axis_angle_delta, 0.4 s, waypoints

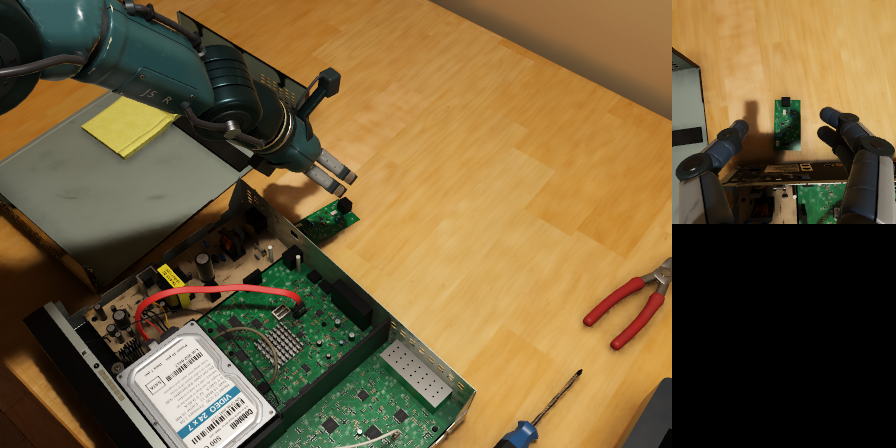R 665 9 125, 54 -6 -84, -11 -99 0, 60, tips 0 -38 122, 10 37 123, -10 36 123. Camera 259 -351 742, 46 38 -81, 65 -76 1

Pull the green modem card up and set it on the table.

position: -0.2 -0.1 0.6; rotation: -0.17 -0.93 -0.34 1.5; gripper: 6.0; thumb: 0.0 0.0 0.0; index: 0.0 -0.1 0.0; middle: 0.0 0.0 0.0
